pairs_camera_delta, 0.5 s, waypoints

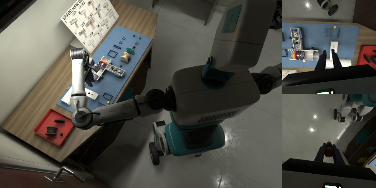R 598 -290 1032, 0 44 90, -100 -1 0, 29. L -291 -66 1090, -1 44 90, -28 86 -43, 22. Base. Camera 1091, 0 -44 -90

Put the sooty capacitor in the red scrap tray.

R: position x=+0 y=-1 z=-1 rotation rx=+0.0 ry=+0.0 rz=+0.0 grip=-29 | L: position x=+96 y=-130 z=+79 rotation rx=+0.2 ry=+4.8 rz=+9.0 | base forward=+0 left=+0 turn_left=+0.0
